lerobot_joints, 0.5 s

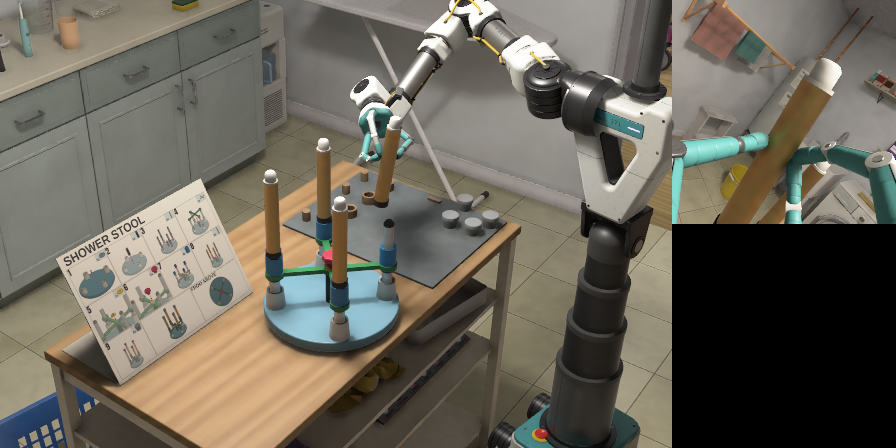R joints 70 118 -101 124 17 51 133, 398 -348 400, 61 79 -1, 79 -60 14, 21, tips 0 -23 197, 3 13 195, -4 13 195. Torso joints 418. Base. Camera 1709 920 1383, -57 -62 -54, -74 68 0
{"j1.pos": 70.0, "j2.pos": 117.8, "j3.pos": -101.0, "j4.pos": 124.2, "j5.pos": 16.8, "j6.pos": 51.2, "j7.pos": 133.2, "grip.pos": 12, "thumb_x.pos": 0.0, "thumb_y.pos": -22.7, "thumb_z.pos": 197.2, "index_x.pos": 3.0, "index_y.pos": 13.4, "index_z.pos": 195.0, "middle_x.pos": -3.9, "middle_y.pos": 13.4, "middle_z.pos": 195.0, "t1.pos": 418.3, "forward.pos": 0.0, "left.pos": 0.0, "turn_left.pos": 0.0}

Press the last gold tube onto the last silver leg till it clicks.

{"j1.pos": 68.9, "j2.pos": 116.7, "j3.pos": -105.1, "j4.pos": 126.6, "j5.pos": 21.2, "j6.pos": 48.5, "j7.pos": 132.5, "grip.pos": 26, "thumb_x.pos": 0.0, "thumb_y.pos": 19.9, "thumb_z.pos": 180.2, "index_x.pos": -29.8, "index_y.pos": -16.5, "index_z.pos": 171.0, "middle_x.pos": 29.2, "middle_y.pos": -16.5, "middle_z.pos": 171.9, "t1.pos": 418.3, "forward.pos": 0.1, "left.pos": 0.0, "turn_left.pos": 0.0}
